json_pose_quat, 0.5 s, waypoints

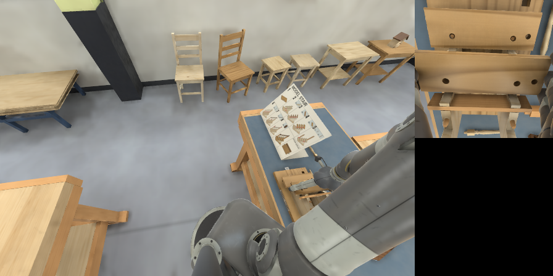R 466 -99 126, 1 0 -100, 72 -69 1, 152, tips 0 -100 171, 30 94 176, 0 94 176, -30 94 176. Base. Camera -5 200 867, 42 33 -84, 62 -78 0
{"arm": {"position": [0.466, -0.099, 0.126], "rotation": [0.003, 0.920, 0.393, 0.002], "gripper": 0.152, "thumb": [0.000, -0.100, 0.171], "index": [0.030, 0.094, 0.176], "middle": [0.000, 0.094, 0.176], "ring": [-0.030, 0.094, 0.176]}, "base": [0.000, 0.000, 0.000]}

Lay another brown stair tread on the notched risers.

{"arm": {"position": [0.465, -0.100, 0.126], "rotation": [0.002, 0.918, 0.396, 0.026], "thumb": [0.000, -0.084, 0.179], "index": [0.030, 0.085, 0.179], "middle": [0.000, 0.085, 0.179], "ring": [-0.030, 0.086, 0.179]}, "base": [0.001, 0.000, -0.001]}
